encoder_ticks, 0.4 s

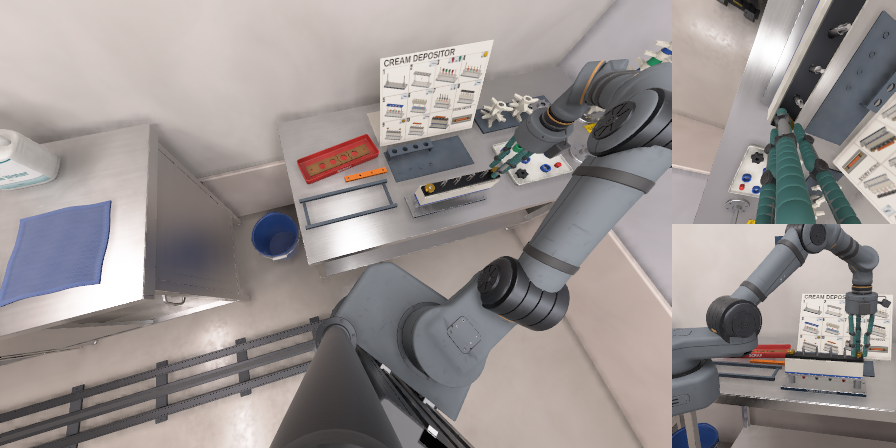R joints 19 -29 43 75 -20 73 140, 647 24 147, 0 0 -100, -49 87 0, 28. Torso joints 738. Base. Camera -15 202 766, 29 21 -93, 59 -81 0
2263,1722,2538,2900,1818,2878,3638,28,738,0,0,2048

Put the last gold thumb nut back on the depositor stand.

2236,1758,2530,2916,1821,2867,3968,16,738,0,0,2048
